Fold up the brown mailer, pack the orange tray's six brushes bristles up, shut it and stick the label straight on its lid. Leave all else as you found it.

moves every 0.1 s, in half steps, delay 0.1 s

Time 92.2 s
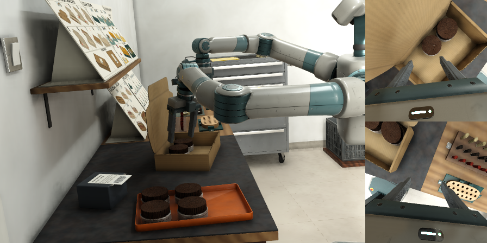C513 R520590718501600500479501598100e599529750 L490605630482596521578501563088e532556540

L533498366499488497500
L533498366499488497512
L532496368499488497500
L532496368499486497500
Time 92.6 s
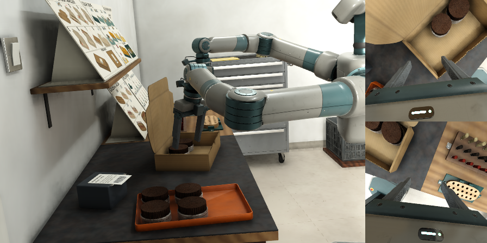C513 R520590718501600500479500598100e598528750 L496605604480596520573501569100e539556513

L530496367498486499500
L524500366498488499500
L517506368500490500500
L505512369
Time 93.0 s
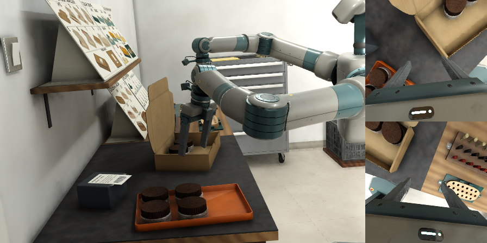C513 R520590717501600500479500598100e598528750 L500604584479596518568501574100e547557498

L493516370500496500500
L482522372e561508426
L476526371e561506435
L471526372
